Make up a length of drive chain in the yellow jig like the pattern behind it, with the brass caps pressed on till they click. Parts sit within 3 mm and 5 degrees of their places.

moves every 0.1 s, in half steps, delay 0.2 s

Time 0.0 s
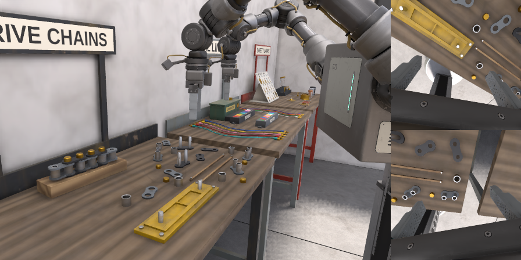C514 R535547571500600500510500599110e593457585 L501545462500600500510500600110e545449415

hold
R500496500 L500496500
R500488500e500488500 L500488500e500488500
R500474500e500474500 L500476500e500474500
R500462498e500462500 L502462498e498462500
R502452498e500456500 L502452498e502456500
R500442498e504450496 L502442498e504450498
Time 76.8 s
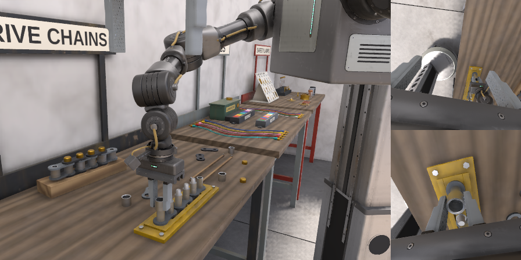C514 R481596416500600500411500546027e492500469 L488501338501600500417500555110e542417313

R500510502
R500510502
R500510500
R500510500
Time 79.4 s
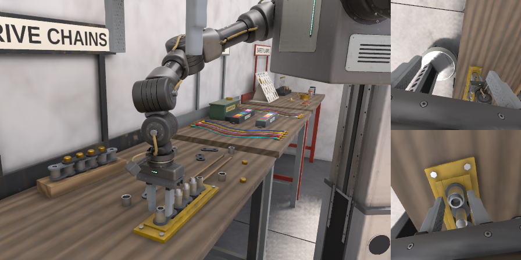C514 R481596416500600500411500546039e491500470 L488501338501600500417500555110e542417313

R433506571
R423518579
R423524581e483498548
R433524573e489500540
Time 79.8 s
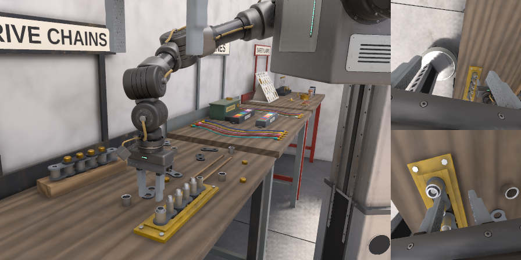C514 R470593427500600500411500546042e487498480 L488501338501600500417500555110e542417313

R443520559e494502526
R455518545
R468512534
R480508524
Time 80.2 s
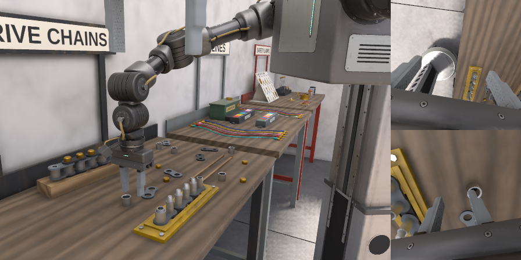C514 R457598441500600500411500546042e485499486 L488501338501600500417500555110e542417313

R490504512
hold
hold
hold
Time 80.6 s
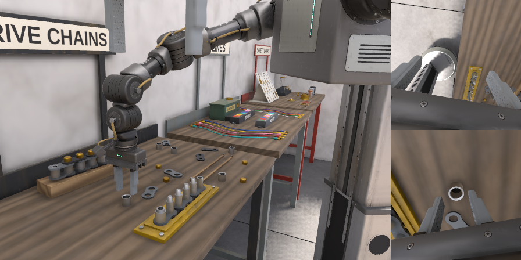C514 R453600445500600500411500546042e485499486 L488501338501600500417500555110e542417313

hold
R500514500
R498528498
R498538498
R498536498
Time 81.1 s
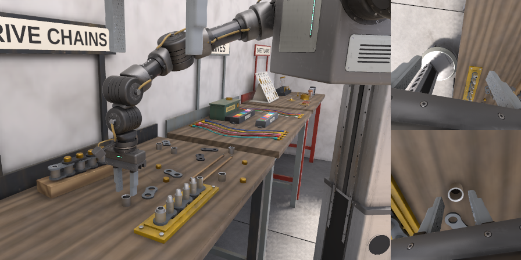C514 R453602445500600500411500546042e486501485 L488501338501600500417500555110e542417313

R500530500
R500520500
R500510502
hold
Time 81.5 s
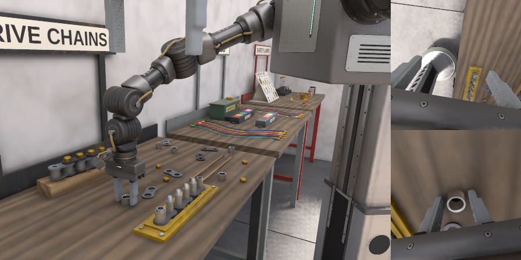C514 R453608444500600500411500546042e489505480 L488501338501600500417500555110e542417313

hold
R500500500498500500460
R500500500498500500460
R500500500500500500460
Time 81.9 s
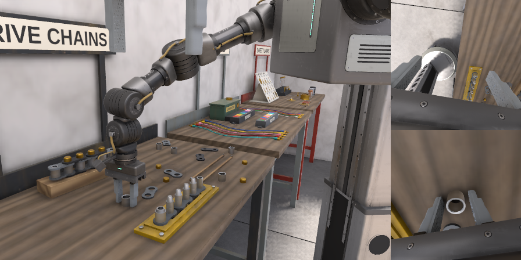C514 R453609445500600500411500546042e489506481 L488501338501600500417500555110e542417313

R500500500500500500463
hold
hold
hold
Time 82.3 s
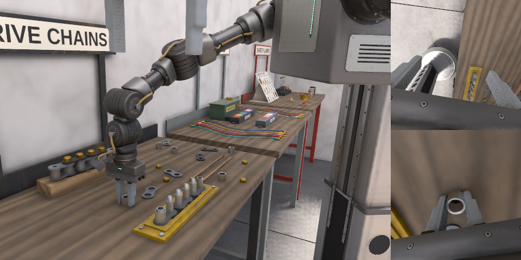C514 R453609445500600500411500546026e489506481 L488501338501600500417500555110e542417313

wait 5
R502486500
R504470498
R512454494
R530448484
R552448471
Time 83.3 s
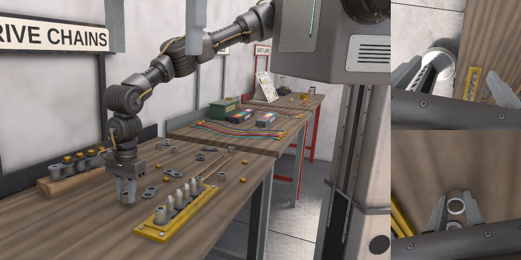C514 R454604444500600500411500546026e487503485 L488501338501600500417500555110e542417313

R575452459e488474510
R585454453
R587454451
R581460453
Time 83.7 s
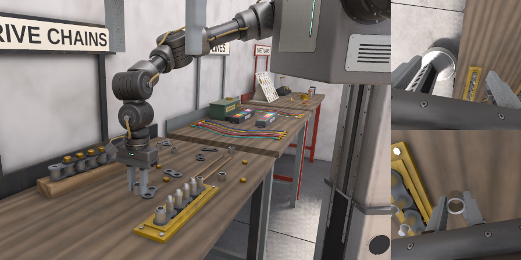C514 R467594437500600500411500546026e484497488 L488501338501600500417500555110e542416313

R573468459e500482470
R560486467e502482466
R548500475e504490468
R534510482e508506478
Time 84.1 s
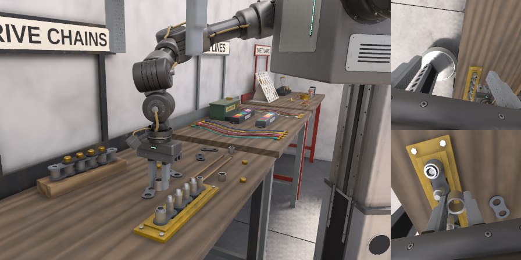C514 R481588428500600500411500546026e484494484 L488501338501600500417500555110e542417313

R520512488
R508510496
hold
hold
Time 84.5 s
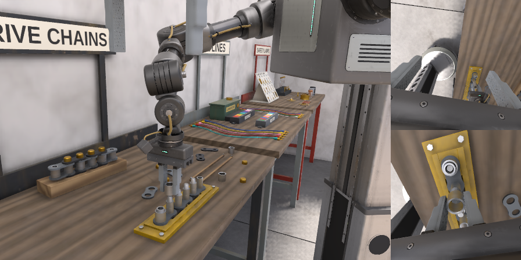C514 R486590425500600500411500546026e485495481 L488501338501600500417500555110e542416313

hold
hold
R500502500502500500500
R500506500
R500510500
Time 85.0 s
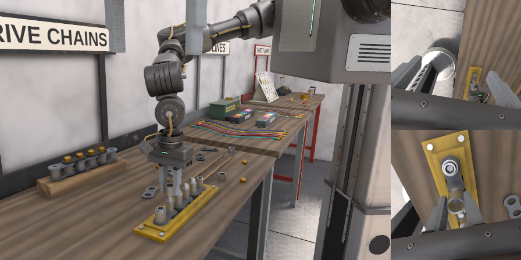C514 R486590426500600500411500546026e486496480 L488501338501600500417500555110e542416313

R502512500
R502512500
R500510500
R500510502
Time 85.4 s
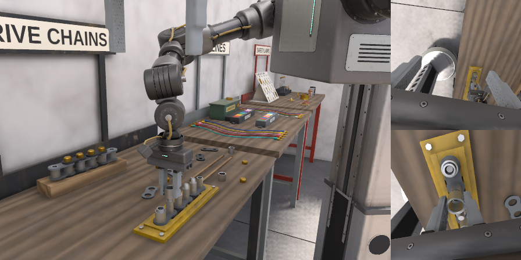C514 R486593426500600501411500546026e486497480 L488501338501600500417500555110e542416313

R500510502
R500512500
R500512500
R500512500
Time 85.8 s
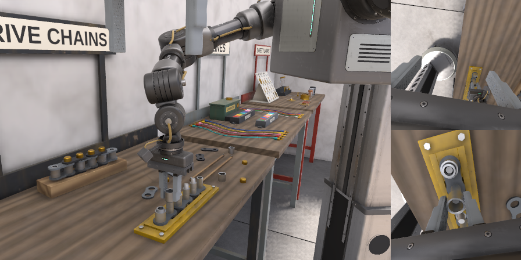C514 R486595426500600500411500546026e487498479 L488501338501600500417500555110e542416313

R500512500
R500510500
R500510502
R500510502
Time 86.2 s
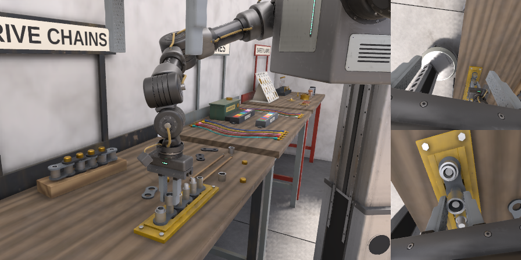C514 R486597426500600500411500546026e488500479 L488501338501600500417500555110e542416313

R500512502
R500512500
R500512500
R502512500
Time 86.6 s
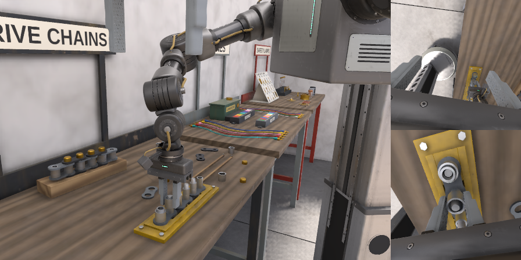C514 R486600426500600500411500546026e488502479 L488501338501600500417500555110e542416313

R502512500
R500510500
R500510500
R500508500
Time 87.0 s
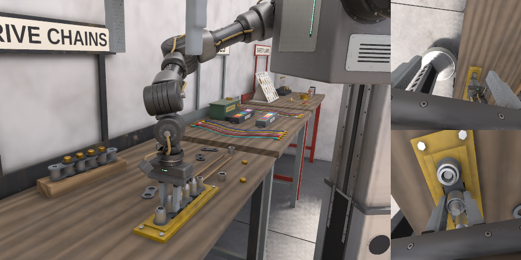C514 R486602426500600500411500546026e489503478 L488501338501600500417500555110e542416313

hold
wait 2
R500500502500500500512
hold
hold
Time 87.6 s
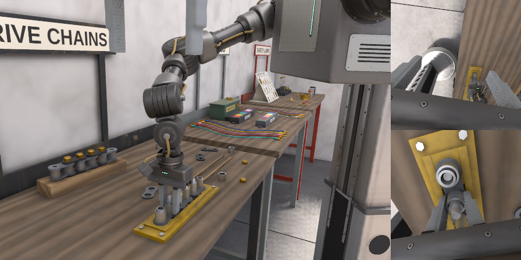C514 R486603426500600500411500546026e490504478 L488501338501600500417500555110e542416313

hold
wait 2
R502484500
R502464500
R504444508
